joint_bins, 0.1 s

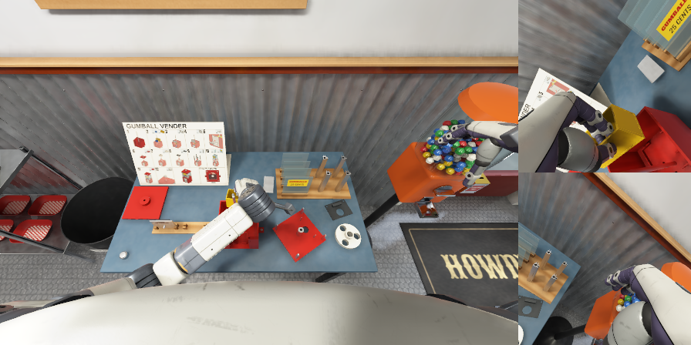R joints -36 69 51 125 71 -75 19, 412 -452 482, 0 0 -100, 100 0 0, 96, tips 15 -12 123, 21 106 124, 4 106 125, -13 107 122, -28 104 102. L joints 13 8 -52 104 -22 -93 38, 442 47 212, -1 32 -95, -100 7 4, 0, tips 15 -40 124, 24 -52 126, 6 -54 125, -10 -42 56, -22 -42 51. Torso joints 945. Base. Head 0 56. Camera 121 -1 865, 56 0 -83, 0 -100 0

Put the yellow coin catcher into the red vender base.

128 128 128 128 128 128 128 255 128 128 128 128 128 128 128 128 128 128 128 128 128 128 128 127 128 127 126 127 131 130 0 128 128 128 128 128 128 128 128 128 128 128 128 128 128 128 128 128 128 128 128 128
